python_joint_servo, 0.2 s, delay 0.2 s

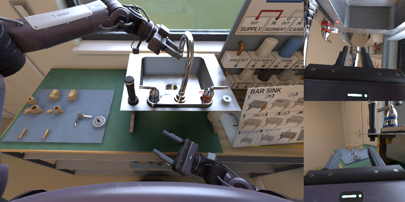R joints -32 59 -35 129 6 33 20, 290 -34 184, 46 86 19, 88 -47 0, 66. L joints 105 21 -105 71 -25 49 -102, 586 -104 350, -11 -84 -52, 99 -13 -1, 31. Torso joints 763. Base. Head 0 53. Camera 129 -1 646, 60 0 -80, 0 -100 0
right.servo_j([-0.556, 1.035, -0.605, 2.260, 0.110, 0.584, 0.350])
right.gripper.move(0.066)
left.servo_j([1.832, 0.361, -1.833, 1.238, -0.443, 0.863, -1.776])
left.gripper.move(0.031)
torso.move(0.763)
base.move(0.000, 0.000, 0.000)
head.move(0.001, 0.925)

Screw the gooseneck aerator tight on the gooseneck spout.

left.servo_j([1.838, 0.153, -1.970, 0.898, -0.391, 1.270, -1.918])
